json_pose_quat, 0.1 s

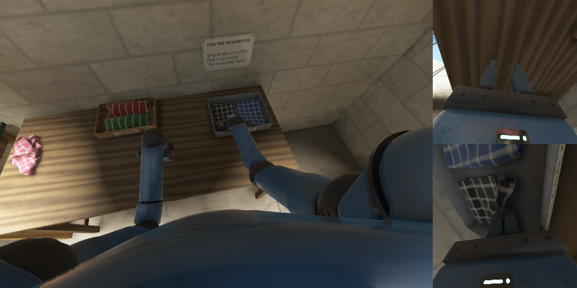R 683 -203 31, 60 0 -80, -80 0 -60, 8. L 480 149 137, 17 0 -99, 99 0 17, 36. Base. Camera 94 -13 884, 47 -9 -88, -19 -98 0
{"right": {"position": [0.683, -0.203, 0.031], "rotation": [0.225, -0.670, 0.671, -0.225], "gripper": 0.008}, "left": {"position": [0.480, 0.149, 0.137], "rotation": [0.060, 0.705, 0.704, 0.059], "gripper": 0.036}, "base": [0.000, 0.000, 0.000]}

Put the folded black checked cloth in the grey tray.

{"right": {"position": [0.686, -0.202, 0.033], "rotation": [0.224, -0.670, 0.671, -0.224], "gripper": 0.032}}
